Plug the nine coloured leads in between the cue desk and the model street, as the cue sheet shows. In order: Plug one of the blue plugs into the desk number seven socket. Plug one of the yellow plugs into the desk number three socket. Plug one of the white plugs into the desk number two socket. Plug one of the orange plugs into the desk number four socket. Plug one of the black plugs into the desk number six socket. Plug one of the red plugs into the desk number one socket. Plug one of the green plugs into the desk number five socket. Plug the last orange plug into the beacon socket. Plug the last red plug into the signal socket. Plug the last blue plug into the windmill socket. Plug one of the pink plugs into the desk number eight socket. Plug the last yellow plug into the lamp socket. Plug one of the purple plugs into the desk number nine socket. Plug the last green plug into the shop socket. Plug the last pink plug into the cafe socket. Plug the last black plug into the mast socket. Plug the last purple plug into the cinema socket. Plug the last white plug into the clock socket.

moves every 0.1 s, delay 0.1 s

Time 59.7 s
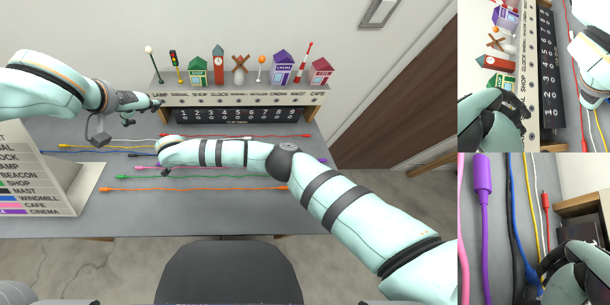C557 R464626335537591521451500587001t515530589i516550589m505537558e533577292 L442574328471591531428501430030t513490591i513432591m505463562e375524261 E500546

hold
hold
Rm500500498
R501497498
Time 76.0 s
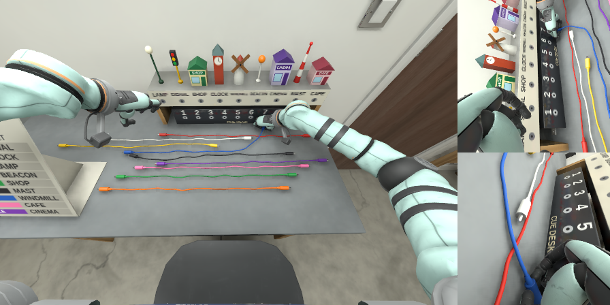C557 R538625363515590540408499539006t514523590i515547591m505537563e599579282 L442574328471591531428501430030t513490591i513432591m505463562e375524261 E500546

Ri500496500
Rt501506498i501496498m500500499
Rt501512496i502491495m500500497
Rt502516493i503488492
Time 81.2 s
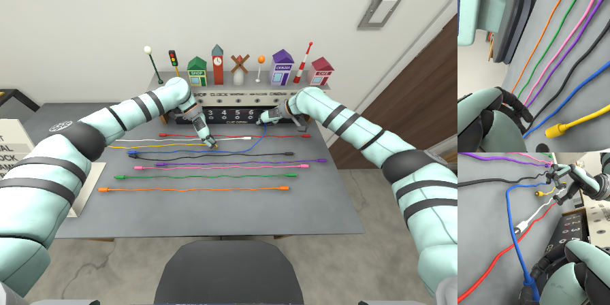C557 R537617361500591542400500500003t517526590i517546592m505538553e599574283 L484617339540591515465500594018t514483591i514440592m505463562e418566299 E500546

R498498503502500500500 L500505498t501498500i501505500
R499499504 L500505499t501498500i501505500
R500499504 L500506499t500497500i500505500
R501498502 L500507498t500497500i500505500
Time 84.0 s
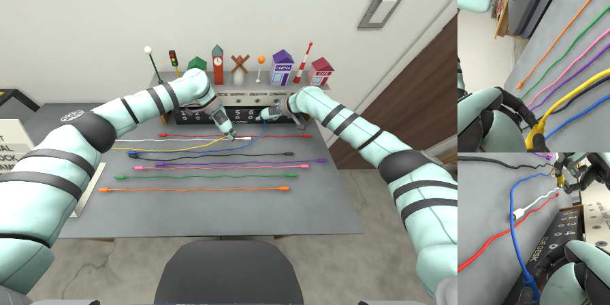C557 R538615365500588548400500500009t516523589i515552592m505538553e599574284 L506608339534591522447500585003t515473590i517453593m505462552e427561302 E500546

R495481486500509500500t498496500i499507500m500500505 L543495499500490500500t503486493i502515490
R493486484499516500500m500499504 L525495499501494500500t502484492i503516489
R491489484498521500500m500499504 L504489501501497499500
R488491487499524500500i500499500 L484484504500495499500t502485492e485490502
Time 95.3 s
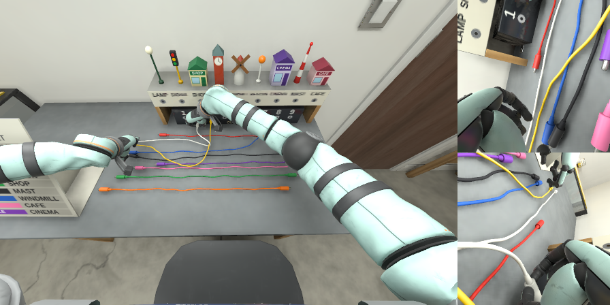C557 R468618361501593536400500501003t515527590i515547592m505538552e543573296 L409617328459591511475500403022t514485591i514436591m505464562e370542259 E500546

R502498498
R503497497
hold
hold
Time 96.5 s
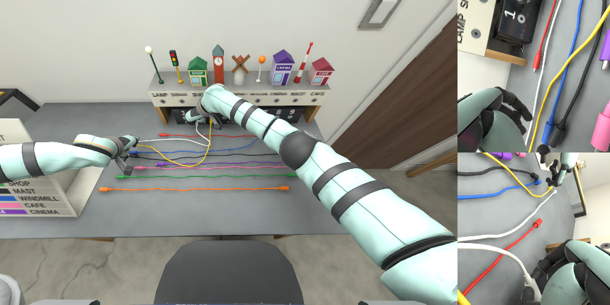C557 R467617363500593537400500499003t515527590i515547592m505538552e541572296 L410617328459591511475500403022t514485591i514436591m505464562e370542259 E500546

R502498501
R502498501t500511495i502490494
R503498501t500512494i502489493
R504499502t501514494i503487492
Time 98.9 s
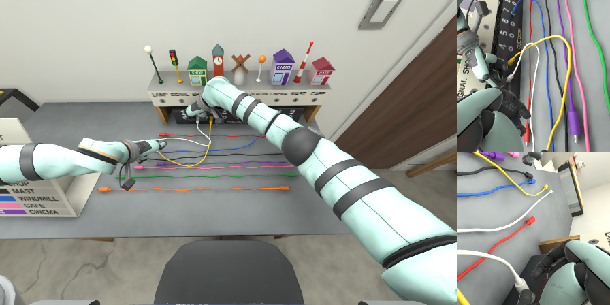C557 R469611364500593538400500499013t516520590i514555592m505537554e544570297 L436612321471590531426500433030t513490591i513431591m505464562e372541262 E500546

R544489477500507500500i500503500m500500505e558508499 L539496490500528500500
R552491476500511500500 L540496489500528500500
R555493478500513500500m500500502 L539496489500528499500
R555495480500513500500 L539497489500528499500
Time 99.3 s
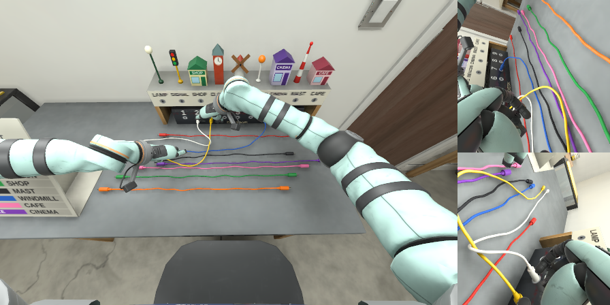C557 R486606354504592539401499511023t514515590i514564591m505536561e569574297 L454611317486590541405499469030t513490591i513431591m505464562e375541268 E500546

R556496481500512500500m500500501 L540498489500528500500
R556497483499512499500 L540497489500528500500e526485532
R557498483499512499500 L540497489500527500500
R557499483500512500500 L539498489500527500500
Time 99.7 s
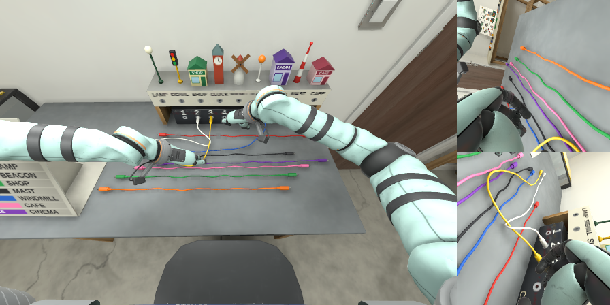C557 R511604346511592539404499530023t514515590i514564591m505536562e592575288 L472610313505590542401500512030t513490591i513431591m505464562e384538279 E500546

R557499484500512500500 L539498489500528500500e539487531
R557499485500512499500 L539498490500527500500
R556501485500513499500 L539499489500527500500
R556501485500513499500 L538499488500528500500
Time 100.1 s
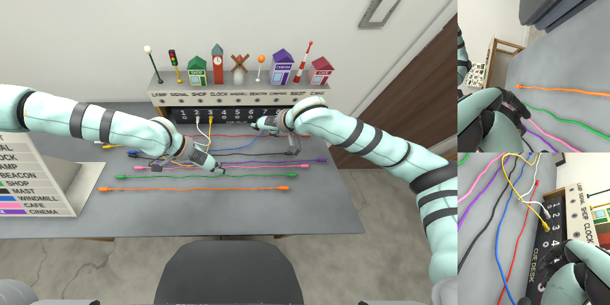C557 R535604338518591537411499546023t514515590i514564591m505537562e610572275 L489610308521591537414499551030t513490591i513431591m505464562e398533292 E500546

R556502485500513499500 L537498488499528499500
R556503486500513499500 L537498488499528499500
R555505486500512499500 L536499489500528500500e542519516
R550506486500510499500 L535500490501527500500e546514514
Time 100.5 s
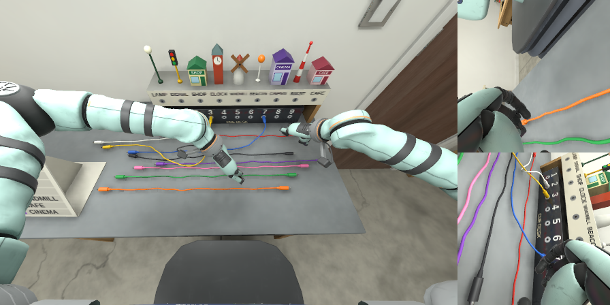C557 R560606331525591533422499563023t514515590i514564591m505537562e625564257 L506610303535591523444500583030t513490591i513431591m505464562e413545300 E500546

R535505489500506499500 L534500490501527499500e547514510
R519503494 L533500490500526500500e550513507
R507501498 L533500491500523500500e551513503
R501500499 L533501491500519500500e547517499
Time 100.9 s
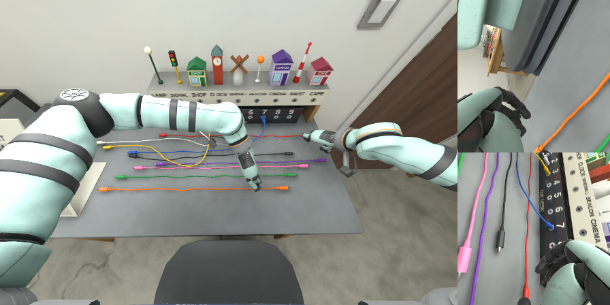C557 R575609327529591531428499570023t514515590i514564591m505537562e630557245 L520610299541591509478500598030t513490591i513431591m505464562e434551305 E500546

L526501492501510500500e533518497
L516500494e518515496
L507499497e507509497
hold
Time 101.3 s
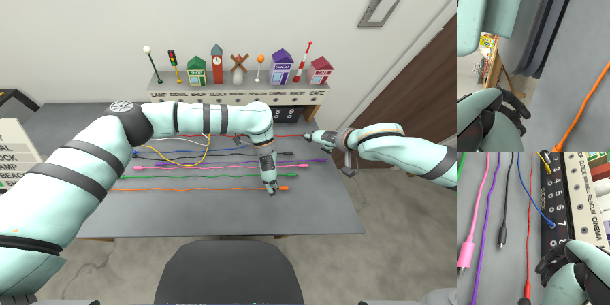C557 R576609327529591531428499570023t514515590i514564591m505537562e630556245 L534611294542591499501500600030t513490591i513431591m505464562e448558304 E500546

hold
L499498499500500500500
hold
hold
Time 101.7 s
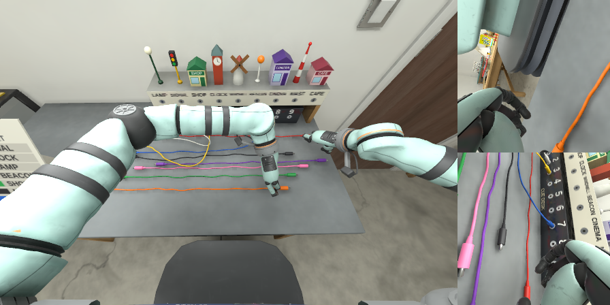C557 R577609327529591531428499570023t514515590i514564591m505537562e630557245 L534611294542591500500500600030t513490591i513431591m505464562e449559304 E500546

hold
R498498499 L498499499
R497498499 L497499499
hold
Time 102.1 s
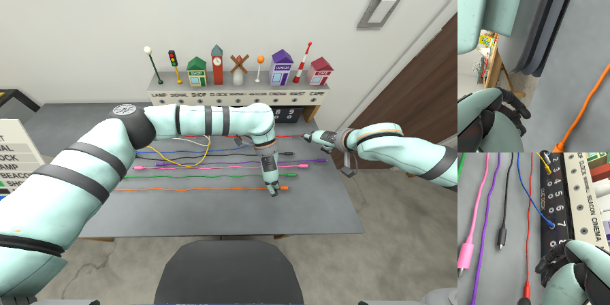C557 R576609327529591531428499570023t514515590i514564591m505537562e630557245 L534611294542591500500500600030t513490591i513431591m505464562e449559304 E500546

hold
hold
B500496501
B501486503
B501474506
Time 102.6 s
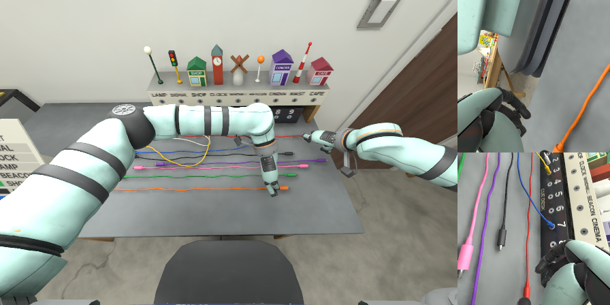C557 R576609327529591531428500570023t514515590i514564591m505537562e631557245 L534611294542591500500500600030t513490591i513431591m505464562e449559304 E500546

B501471507
B501479505
hold
hold
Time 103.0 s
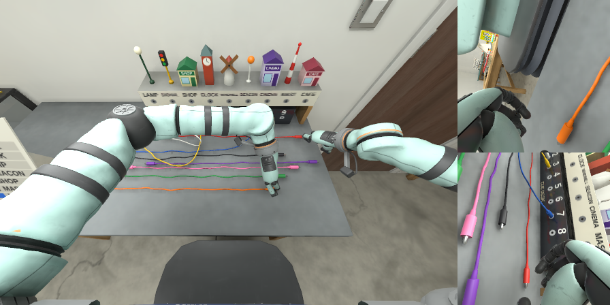C557 R575610327528591530428499570023t514515590i514564591m505537562e627557245 L533612294541591500500500600030t513490591i513431591m505464562e446559304 E500546

hold
hold
hold
hold
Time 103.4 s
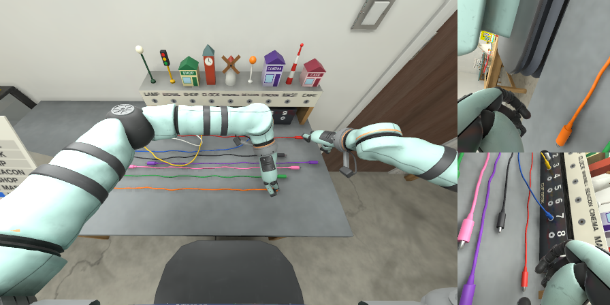C557 R576608327530591531428500570023t514515590i514564591m505537562e632557245 L534611294542591500500500600030t513490591i513431591m505464562e450559304 E500546

hold
hold
hold
hold
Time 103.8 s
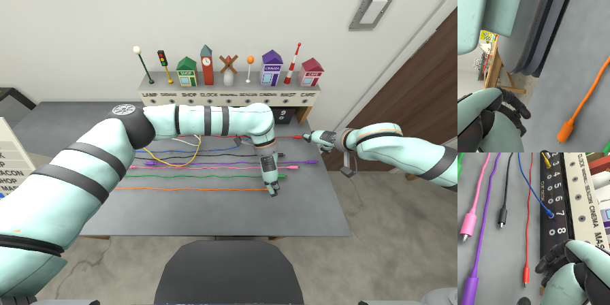C557 R576609327529591530428499570023t514515590i514564591m505537562e630557245 L534612294542591500500500600030t513490591i513431591m505464562e448559304 E500546

L500504498t501495500i501505500
L501509497500501500500
L501510497i501505500
L500509497t500496500i500505500
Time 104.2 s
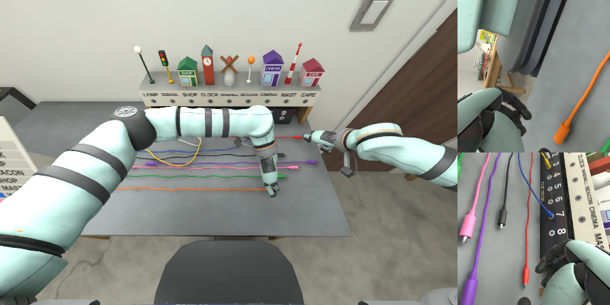C557 R576609327529591531428499570023t514515590i514564591m505537562e630557245 L534614294542591499501500600025t513487591i513435591m505464562e449561303 E500546

L500509497500501499500i500505500
L500510497i500505500
L500510497t500498500i500505500
L500510498501501500500t501498500i501505500
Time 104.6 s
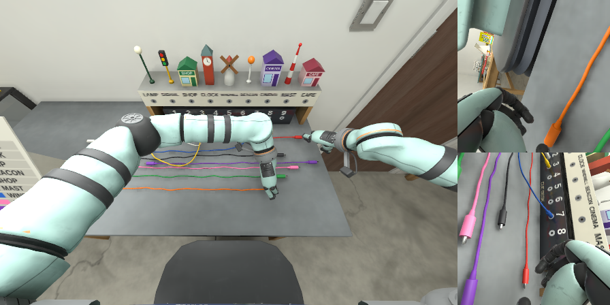C557 R576609327529591531428499570023t514515590i514564591m505537562e630557245 L535619293542591499502500600019t513483591i514441592m505464562e450564302 E500546

L499511499t501496500i501505500
L499511499t501496500i501505500
L499509499t500496500i500505500
L499506499t500496500i500505500
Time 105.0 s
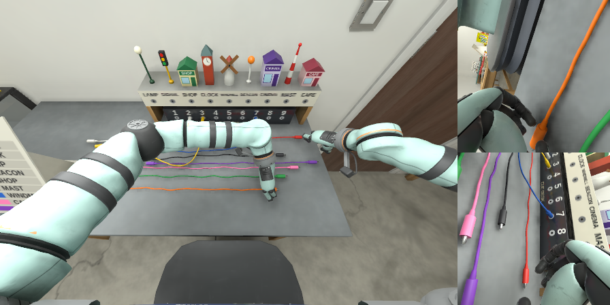C557 R576609327529591530428499570023t514515590i514564591m505537562e630557245 L535624293542591499503500600012t514480591i515446592m505464562e451568301 E500546

Lt500496499i500505500
L499502499t501496500
Lt501496500i501504501
Lt500501500i500502501
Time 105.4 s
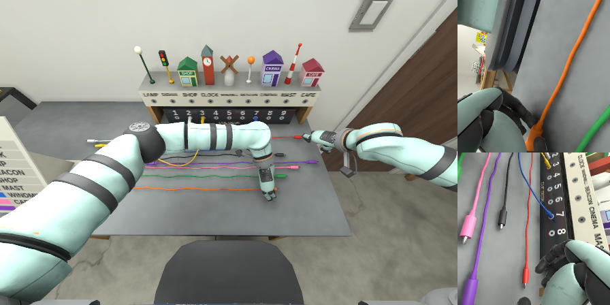C557 R576609327529591531428499570023t514515590i514564591m505537562e630557246 L535626293542591499503500600005t514475590i515451591m506464562e451569301 E500546

Lt501496498i501504498m500500499
Lt502490495i502510494m500500498
Lt502485493i503513492m500500497
Lm500500497
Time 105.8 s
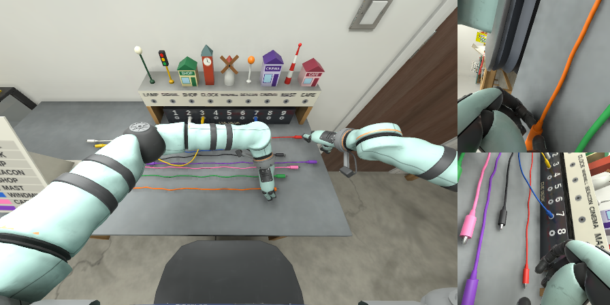C557 R576609327529591531428499570023t514515590i514564591m505537562e630557246 L535626293542591499503500600003t514474589i516452590m506464561e451569301 E500546

Lt501486494i502514493m500500497
Lm500500497
L499499500
L499491500t502486493m500500497
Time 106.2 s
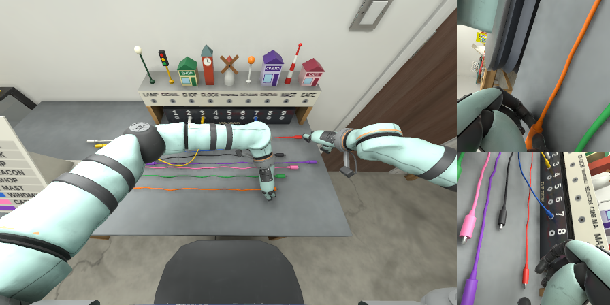C557 R576609327529591531428499570023t514515590i514564591m505537562e630557246 L535626293542591499503500600002t515473590i516453591m506464557e451569301 E500546

L501481500500498500500e500487504
L509472499500490500500t502490495i502510493m500500498e500481505
L518469499500482501500t501495498i501506496m500500498e502480505
L529475499500477501500t501494498i501507496m500499498e511483502
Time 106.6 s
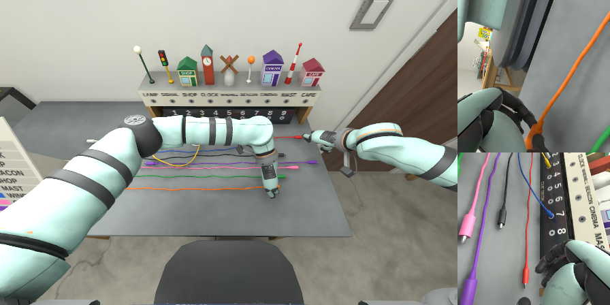C557 R576609327529591530428499570023t514515590i514564591m505537562e630557245 L537619293542591502496500600002t514473590i516453591m506464555e451564302 E500546

L537484500500475500500t501492497i502508495e519487499
L534491500500479500500t501490495i502510494m500499499e521491497
L524494500500486500500t501488494i502511493e517494497
L508487504500493499500t502487494i502512492e505492500
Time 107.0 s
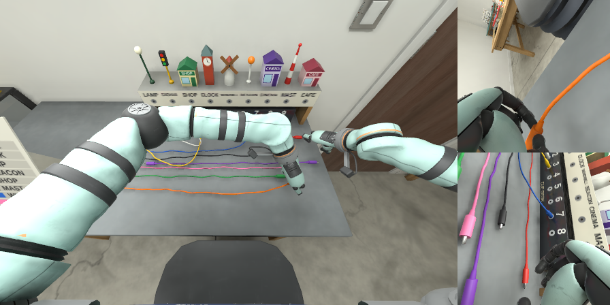C557 R576609327529591531428499570023t514515590i514564591m505537562e630557245 L551612294537592515463499593003t514473590i517453591m506463553e458557302 E500546

L492479509500497499500t503486493i502514490e491488504
L475473519500493499500t502490496i501510494
L464470529500488500500t502493497i502508495
L458476534499484501500t501491496i502510494
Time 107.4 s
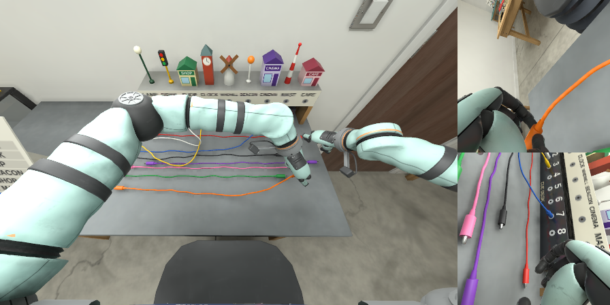C557 R576609327529591531428499570023t514515590i514564591m505537562e630557245 L549603299536591519453500588002t514473590i516453591m506462552e453551304 E500546

L455483536499482501500t502489495i502511493
L453490537499481501500t502488494i502512491e457486498
L453496537499480501500t502486493i502514490e458489495
L453500537499480501500e463494494
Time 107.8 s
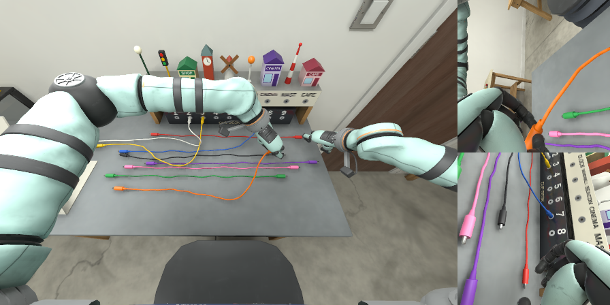C557 R576609327529591531428499570023t514515590i514564591m505537562e630557245 L530596315529592527431500573002t515473590i516453591m506462552e433543305 E500546

L453503538499481501500e467498493
L454507538500481501500e471500492
L455511538500479501500t502488495i502512492e475502492
L457516537499478500500t501493497i501508495e480504493
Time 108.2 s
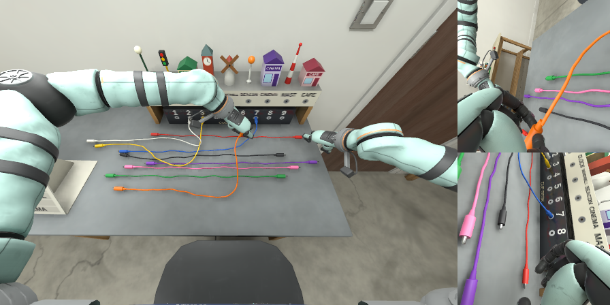C557 R576609327529591531428499570023t514515590i514564591m505537562e630557245 L509598333519593533413500549002t515473589i516453591m506462552e417541302 E500546

L460521537499477500500t501492497i501509494
L465527536499476501500t501490496i502510493
L472530534500477501500t502488495i502512492
L483526526501485500500t502487494i500513491
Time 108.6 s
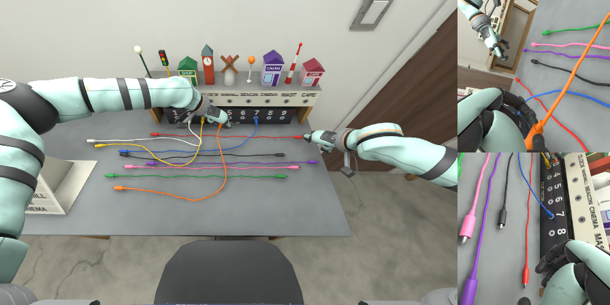C557 R576609327529591531428499570023t514515590i514564591m505537562e630557245 L492608351506593535401501515002t514473590i518453591m506462552e411544300 E500546

L492519517t502486494i502513491
L497511510
L500503505
L501499502t502488495i502512492
